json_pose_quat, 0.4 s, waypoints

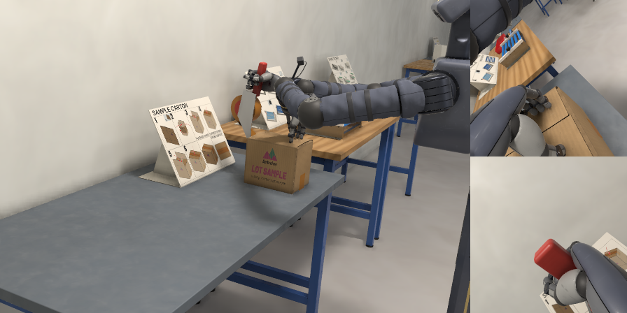R 760 48 1179, 50 87 2, 85 -50 15, 0, tips 14 47 119, 20 36 75, 5 35 76, -9 30 73, -25 51 95. L 562 -5 973, 0 0 -100, 1 100 0, 65, tips 15 -8 124, 21 -87 125, 4 -89 125, -13 -90 122, -28 -91 108. Base. Camera -221 1860 1446, 47 -84 -27, -86 -50 7
{"right": {"position": [0.760, 0.048, 1.179], "rotation": [0.310, -0.580, -0.394, -0.643], "gripper": 0.000, "thumb": [0.014, 0.047, 0.119], "index": [0.020, 0.036, 0.075], "middle": [0.005, 0.035, 0.076], "ring": [-0.009, 0.030, 0.073], "little": [-0.025, 0.051, 0.095]}, "left": {"position": [0.562, -0.005, 0.973], "rotation": [0.001, 0.003, 1.000, -0.001], "gripper": 0.065, "thumb": [0.015, -0.008, 0.124], "index": [0.021, -0.087, 0.125], "middle": [0.004, -0.089, 0.125], "ring": [-0.013, -0.090, 0.122], "little": [-0.028, -0.091, 0.108]}, "base": [0.000, 0.000, 0.000]}

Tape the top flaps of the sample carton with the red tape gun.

{"right": {"position": [0.738, 0.048, 1.207], "rotation": [0.301, -0.576, -0.394, -0.650], "thumb": [0.014, 0.062, 0.113], "index": [0.020, 0.035, 0.069], "middle": [0.005, 0.034, 0.069], "ring": [-0.009, 0.029, 0.067], "little": [-0.025, 0.050, 0.094]}, "left": {"position": [0.561, -0.003, 0.967], "rotation": [0.000, 0.002, 1.000, 0.002], "gripper": 0.069, "thumb": [0.015, -0.005, 0.124], "index": [0.021, -0.088, 0.125], "little": [-0.028, -0.092, 0.108]}}
